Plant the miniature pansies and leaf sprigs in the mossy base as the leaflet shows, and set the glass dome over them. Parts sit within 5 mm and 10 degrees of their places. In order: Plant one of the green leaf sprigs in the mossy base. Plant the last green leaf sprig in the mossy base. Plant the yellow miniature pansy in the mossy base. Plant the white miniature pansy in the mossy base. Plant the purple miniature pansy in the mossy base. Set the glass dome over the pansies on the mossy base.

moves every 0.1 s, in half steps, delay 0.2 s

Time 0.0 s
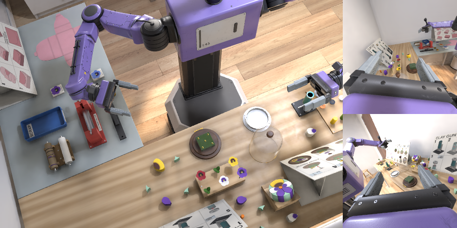C566 R442810401597507476475513404094e397809498 L584799394408507462466534588094e639762492

hold
B495500500
B482500500
B467500500
B458500500
B460500500
B472500500
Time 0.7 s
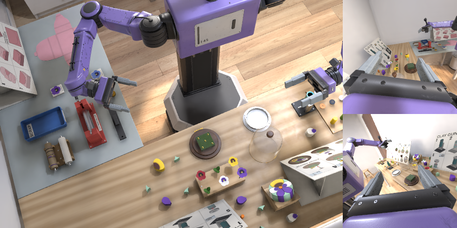C566 R439810411597507476475514404094e393809508 L580800403408507462466534588094e636762502

hold
hold
hold
hold
hold
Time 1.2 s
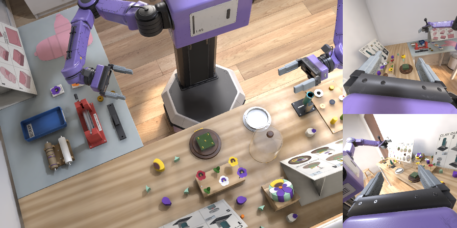C566 R436810417597507476475514404094e391809515 L578800409408507462466533588094e633762508

hold
hold
hold
hold
hold
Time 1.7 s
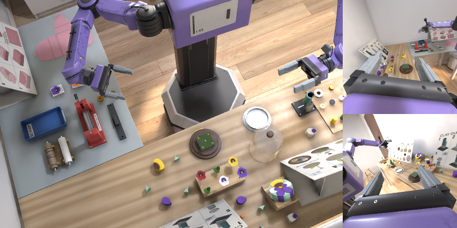C566 R436810418597507476475514404094e391809515 L578800410408507462466534588094e633762508

hold
hold
hold
R514490481499502494500
R531478461499504487500
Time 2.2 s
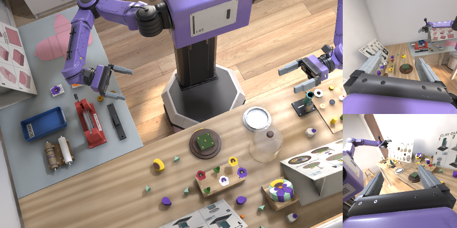C566 R436810418597507476475513404094e391809515 L578799410408507462466534588094e633762508

R552466431501508478500
R569460411504510474500
R582460396507514473500
R590462392509516474500
R594470393512520477500
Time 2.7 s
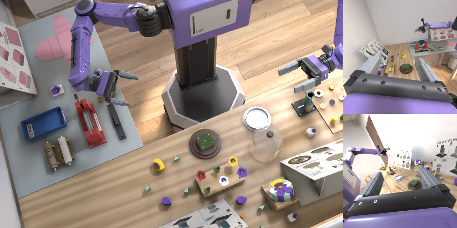C566 R446804405596495472473518405094e387811504 L578799410408507462466534588094e633762508

R597480395515522479500e483504407
R602494399520524485500e488498403
R606506404523526492500
R611522410526526499500
R614538420526526504500
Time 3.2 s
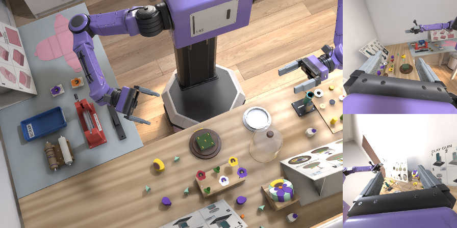C566 R466800384590486458464532412094e384811484 L578799410408507462466534588094e633762508

R615556432528526513500
R611568444530526519500
R591568462526524521500
R574564476522518521500
R558556488518514520500
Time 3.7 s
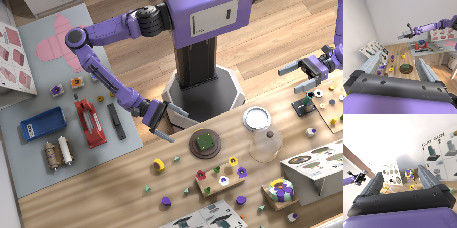C566 R488810370582503443448544427094e385804463 L578799410408507462466534588094e633762508

R555560492518514523500
R557572499521514530500
R559586508523514536500e533496430 Le500500500
R556596518522514541500e537502431
R546596525523512544500e538506434
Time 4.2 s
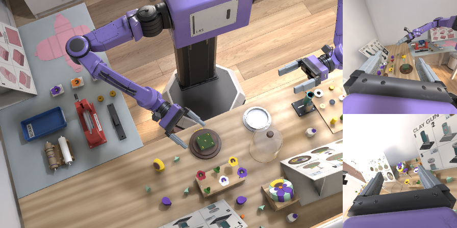C566 R500823369573524436433543439094e390799450 L578799410408507462466534588094e633762508

R535592530520512544500
R524586535519510546500
R515584540516510546500
R507580542515508548500
R499576546515508548500
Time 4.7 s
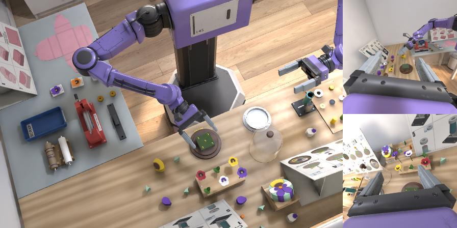C566 R507841374556552436418527450094e398800437 L578799410408507462466534588094e633762508

R492568546513508547500
R485560546512506545500
R483546537508506537500
R487530525504504525500
hold
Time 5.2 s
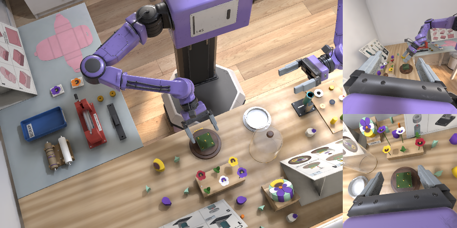C566 R506855383534572439411504455094e406799429 L578799410408507462466534588094e633762508

hold
R500500500502500501500
hold
hold
hold
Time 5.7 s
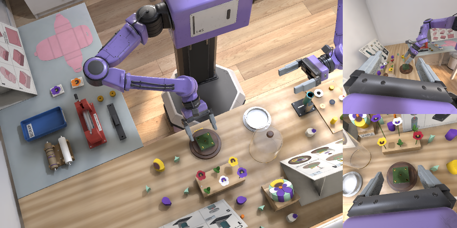C566 R505857385529574440410500456094e407798427 L578799410408507462466534588094e633762508

R509506477502500501460
R518512451502500501460
R532522415503502502463e544508465
R541528392506502502500e561510456
R547532376506502502500e574514452
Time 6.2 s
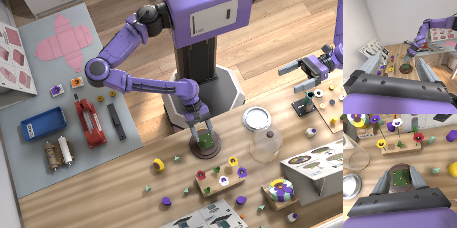C566 R507858379528575440410499457046e411798424 L578799410408507462466534588094e633762508

R545534375506502502500e577514454
R540542393504500501500e571520463
R531550416503500502500
R520548448
R512540469500500500500
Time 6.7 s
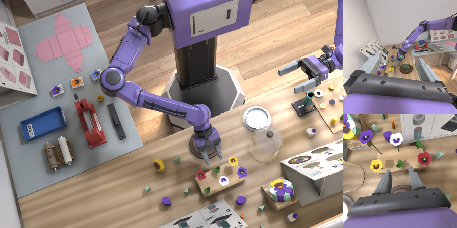C566 R516866356526578444409500458046e425802416 L578800410408507461466534588094e633762508

R505526486
hold
R500504500
hold
hold
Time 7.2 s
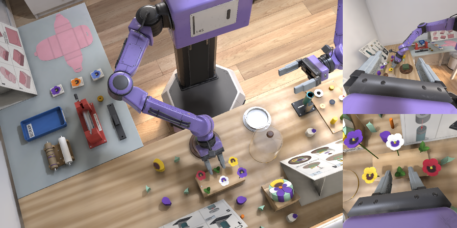C566 R517872352526578444409500458046e429804415 L578799410408507462466534588094e633762508

hold
hold
R500500500500500500479
hold
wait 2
R500494500500500500496
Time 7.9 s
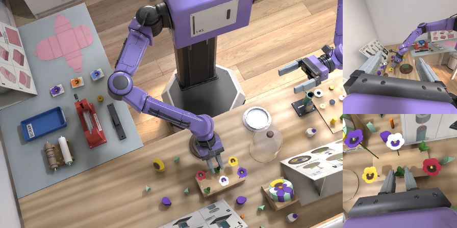C566 R517872352526578444409500458027e429804414 L578799410408507462466534588094e633762508

R500482500
R500466500
R500452500
R494444508
R488440523
R475442546
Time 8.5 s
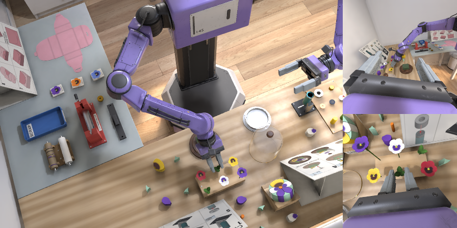C566 R517865352526578443409500458027e428801415 L578799410408507462466534588094e633762508

R459448571
R448462593
R441480606
R444500598
R456520579
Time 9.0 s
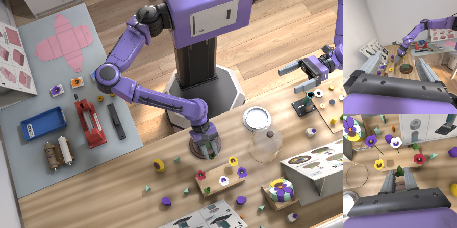C566 R509855366526578443409500458027e416796421 L578799410408507462466534588094e633762508

R471532551
R485538528
R495536511
R499532504
R499524502
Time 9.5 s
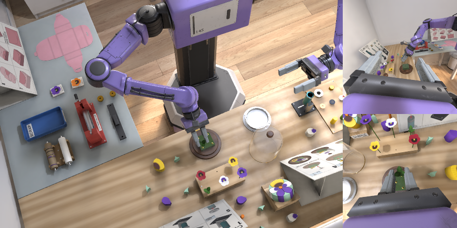C566 R503861377526578443409500458027e409798426 L578799410408507462466534588094e633762508

hold
hold
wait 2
R500508500e503510500
R500516500
R500522500
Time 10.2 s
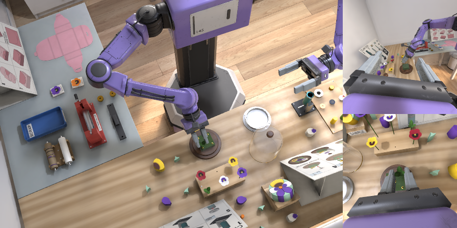C566 R503864377526578444409500457027e409799425 L578799410408507462466534588094e633762508

R498522499
R500516500
hold
hold
hold
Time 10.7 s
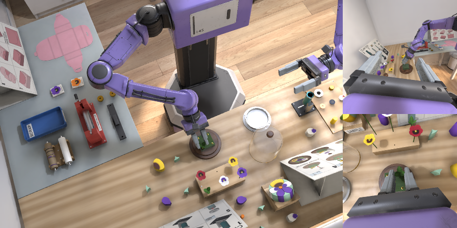C566 R503867377526578444409500458027e410801425 L578799410408507462466534588094e633762508

R500500500500500500519
hold
hold
hold
R498496499
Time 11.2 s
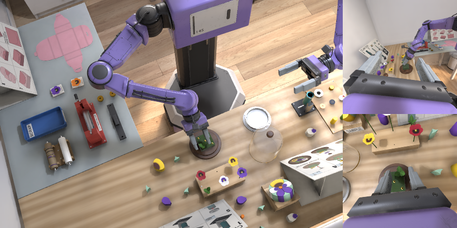C566 R503867377526578443409500458046e410801425 L578799410408507462466534588094e633762508

R500474493
R500450483
R502432452
R504430419500502500500
R506448386
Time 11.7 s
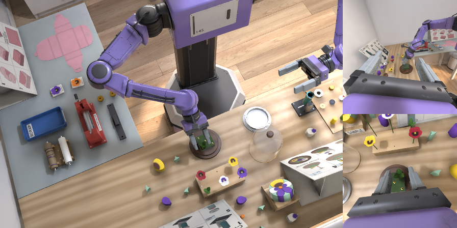C566 R503863375526578443409500458046e410799425 L578799410408507462466534588094e633762508

R507470367500502500500
R507496357500502500500
R507516357498502499500
R507536370498502499500e563526464 Le500498500
R508550390
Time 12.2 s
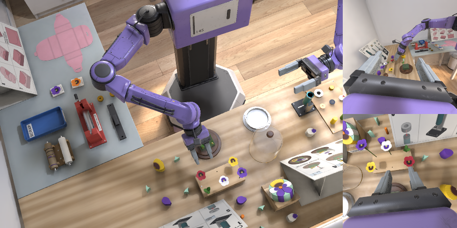C566 R505855352525579444409500459046e418797419 L578799410408507462466534588094e633762508

R508562420498502499500
R509570447
R507562470
R506550485
R503530492
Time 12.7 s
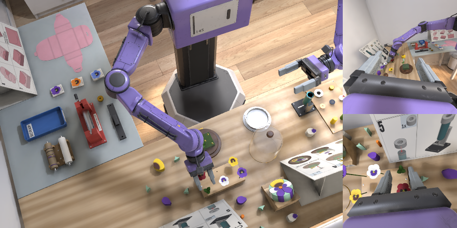C566 R507866333525578443408500460046e429803414 L578800410408507462466534588094e633762508

hold
hold
hold
hold
hold
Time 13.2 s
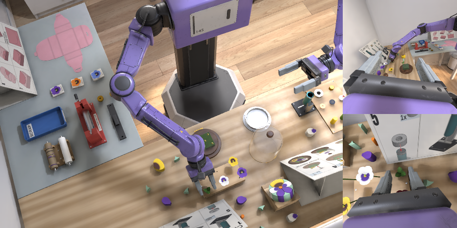C566 R507871331525578443408500460046e431805414 L578799410408507462466534588094e633762508

hold
R500500500500500500478
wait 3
R500494500
R500482500500500500496
R500466500
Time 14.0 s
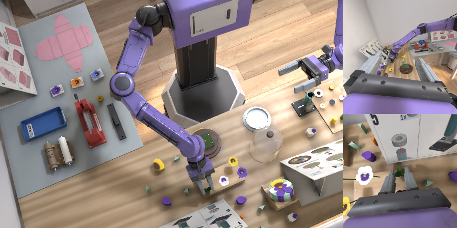C566 R507871331525578443408500460027e431805414 L578799410408507462466534588094e633762508

R500452500
R500444510
R502442528
R502442556
R503444586
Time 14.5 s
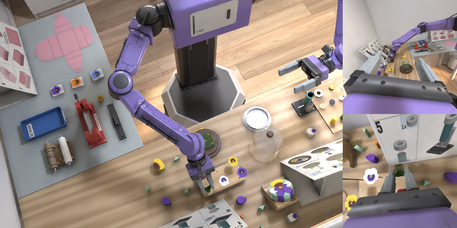C566 R507864332525578443408500460027e429801414 L578799410408507462466534588094e633762508

R505446610
R506454625
R506462632
R506470635e457488526
R506476635
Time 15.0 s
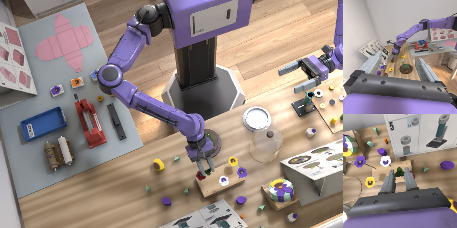C566 R508853350525577442408500460027e419795419 L578799410408507462466534588094e633762508

R506484635
R505498634
R504518631
R506540612
R505558582
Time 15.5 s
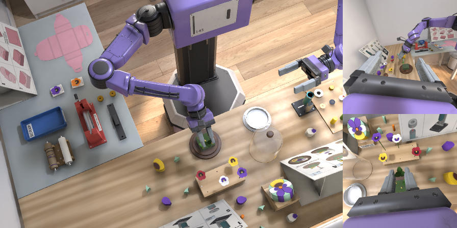C566 R509849377525578442408500460027e413794423 L578799410408507462466534588094e633762508

R504564550
R501556526
R500544510
R499532504
R499524502
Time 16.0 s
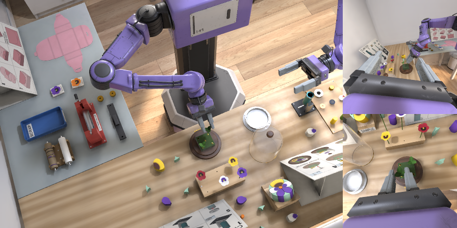C566 R510859391525578443408500460027e414797422 L578799410408507462466534588094e633762508

hold
hold
hold
hold
R500506500
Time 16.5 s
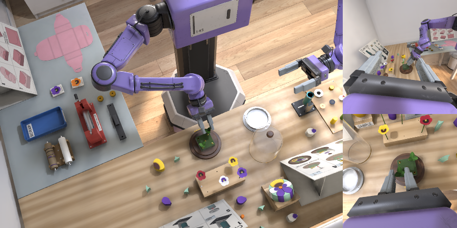C566 R510863391525578443408500460027e415798422 L578799410408507462466534588094e633762508

R500514500
R500520500
R500522500
R500516500
hold
hold
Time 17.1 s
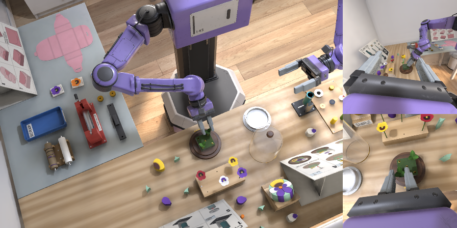C566 R510866391525578443408500460027e415799421 L578799410408507462466534588094e633762508

hold
R500500500500500500527
hold
hold
hold
R500496500
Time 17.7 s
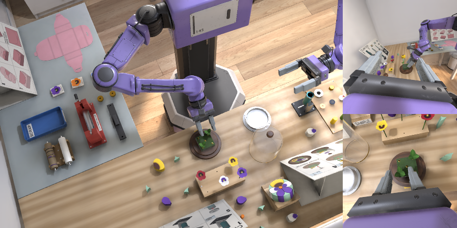C566 R510867391525578443408500460054e415800421 L578799410408507462466534588094e633762508

R504474495500498500500
R511450485
R531432461500496500500e514476491
R549434435502494501500e535478478
R571454408502492501500e559486466
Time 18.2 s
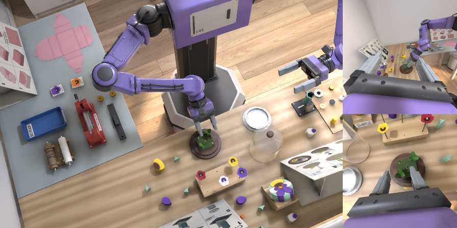C566 R510862390526578443409500459054e415797421 L578799410408507462466534588094e633762508

R581478391502492501500e575496460 Le500502500
R586508384502492501500
R583528387500492500500
R573542402500492500500
R558550419500492500500
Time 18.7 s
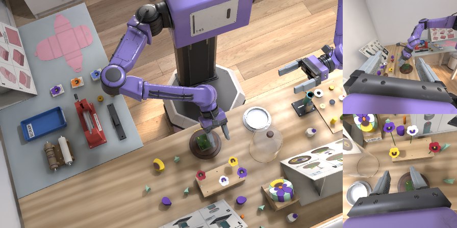C566 R525856371527579445411499455054e430797414 L578800410408507462466534588094e633762508

R537550445
R521542468
R507528487
hold
hold
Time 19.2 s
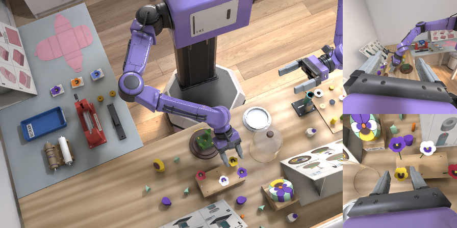C566 R535865357529580447413499451054e441801411 L578799410408507462466534588094e633762508

R500502500
hold
hold
hold
R499500502500500500482
hold
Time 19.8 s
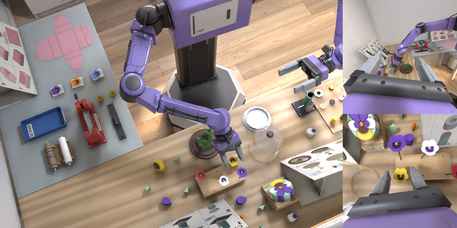C566 R535866357529579447413499451054e441802411 L578799410408507462466534588094e633762508

hold
R500500500
R500498500500500500496
R500488500
R500476500
R500458500
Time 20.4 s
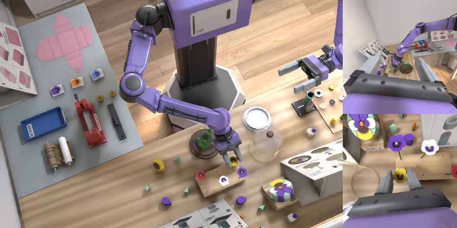C566 R535866357529579447413499451038e441802411 L578799410408507462466534588094e633762508

R498446503
R485430511
R467422528
R441422548
R418432567
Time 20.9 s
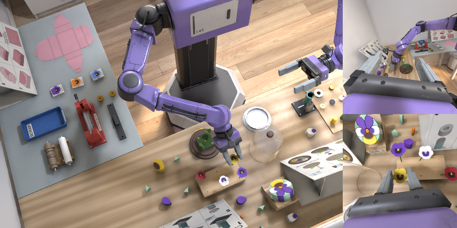C566 R534857358529579446413499451038e437796412 L578799410408507462466534588094e633762508

R400448581
R393462588
R390480591
R393492591e392514575
R410510578
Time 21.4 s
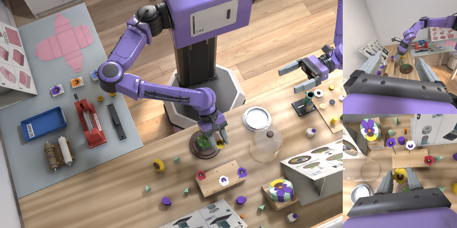C566 R516845372530579446413500451038e416791421 L578799410408507462466534588094e633762508

R430526560503500500500
R456548537
R477562518
R493562507502500501500
R499552502
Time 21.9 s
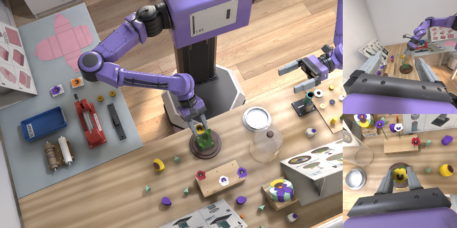C566 R501848385530579447413500451038e403795432 L578799410408507462466534588094e633762508

R500538500
R500528500
R500518500
hold
hold
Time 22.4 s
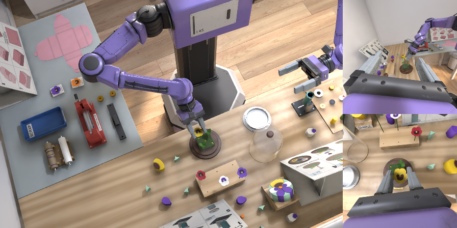C566 R500858385530580447413500451038e403797431 L578799410408507462466534588094e633762508

hold
hold
R500506500
R501514498
R502520497
R502522497
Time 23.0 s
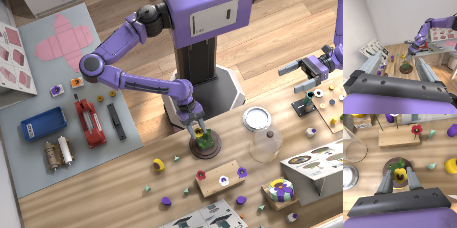C566 R500859385530580447413500451038e404798431 L578799410408507462466534588094e633762508

hold
R503508500
hold
hold
R502500501500500500516
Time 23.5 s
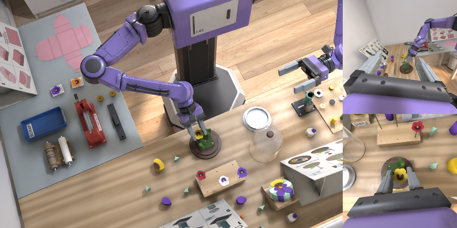C566 R501862385529580447413500451038e404799430 L578799410408507462466534588094e633762508

hold
hold
hold
R500498497
R506486485
R516474467498500499500
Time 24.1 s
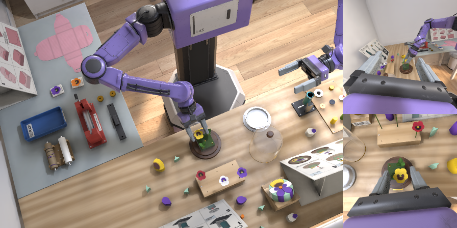C566 R501862385529580447413500451054e405799430 L578799410408507462466534588094e633762508

R531466436498502499500
R543466413498502499500
R551472391498502499500
R557478383497502498500
R556486380
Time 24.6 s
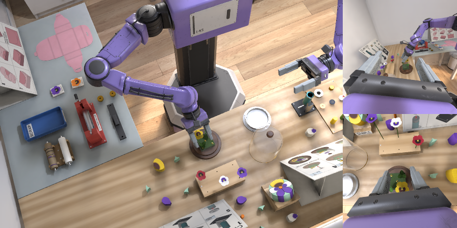C566 R507857372529579446412500452054e412796424 L578799410408507462466534588094e633762508

R558492379497502498500e580508454
R556500380497502498500
R557508383
R549518397497502498500
R541526416496502499500
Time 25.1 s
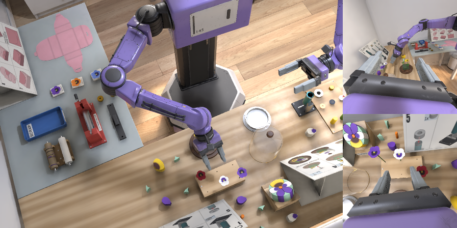C566 R518855348529578445412500453054e428797415 L578799410408507462466534588094e633762508

R525532444
R513530468
R505522486
hold
hold
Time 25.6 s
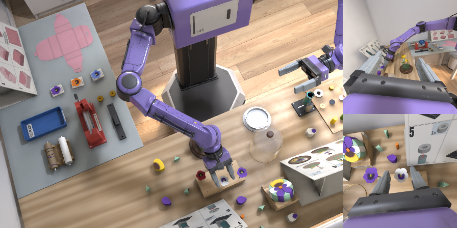C566 R524861337529577444411500454054e438800411 L578799410408507462466534588094e633762508

hold
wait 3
R500500500500500500482
hold
hold
R500500500500500500496
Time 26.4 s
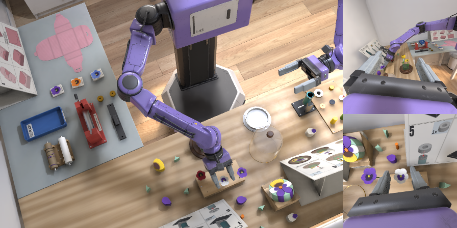C566 R524861336529577443411500454041e439801411 L578799410408507462466534588094e633762508

R500494500
R500482500
R500468500
R500452500
R497444510
R493442530
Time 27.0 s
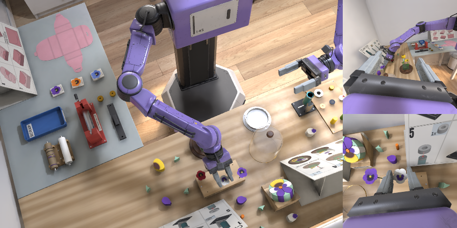C566 R524858336529577443411500454039e438799411 L578799410408507462466534588094e633762508

R487446559
R479454591
R473464616503500500500
R470474631
R469486635e436490531
